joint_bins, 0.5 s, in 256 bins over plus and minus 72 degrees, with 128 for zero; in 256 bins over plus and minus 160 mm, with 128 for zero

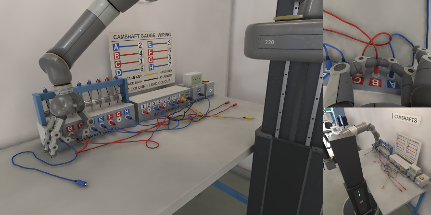R joints 72 80 21 55 -43 63 -67, 378 -598 898, -4 8 -100, 100 -1 -4, 0, tips 0 -13 158, 30 96 175, 0 8 161, -30 96 175. Torso joints 987. Base. Camera 673 132 1255, -68 -66 -33, -69 73 -4

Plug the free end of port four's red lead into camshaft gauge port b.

129 129 131 127 124 130 129 0 128 130 127 128 128 128 128 125 126 128 128 129 129 128 128 128
